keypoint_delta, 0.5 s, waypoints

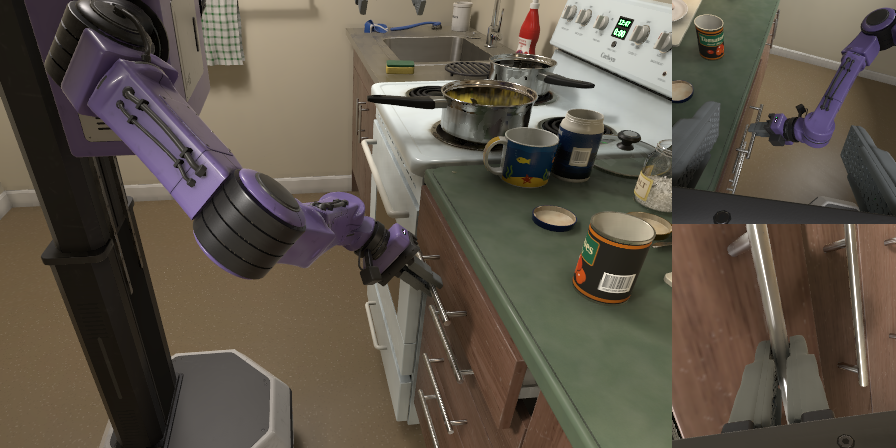R 169 549 684, 79 61 -9, -61 79 -6, 12. L 99 121 942, 12 46 -88, -99 -3 -15, 94. Camera 1343, 0 52 85, 100 0 0

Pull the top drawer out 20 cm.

R387495489486520498497501499 L497499499500500501500499501
